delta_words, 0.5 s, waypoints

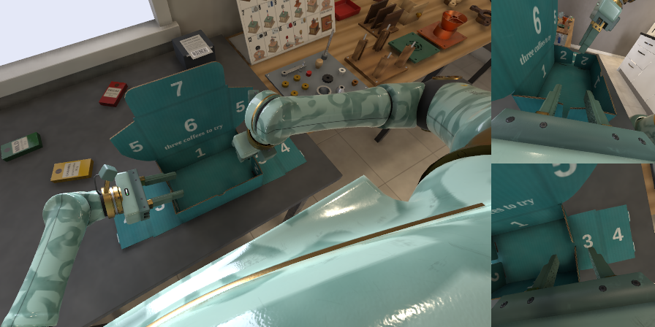R 18 518 319, -13 96 26, 89 0 45, 56. L -174 539 237, 84 34 43, 46 0 -89, 44. Base. Head -30 61. Camera 611, 0 88 48, 100 0 0

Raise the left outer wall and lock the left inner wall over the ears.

R left 10 down 74 away 18 tipaway 0 close 36 L down 7 near 2 tipnear 1 open 1 B500500500
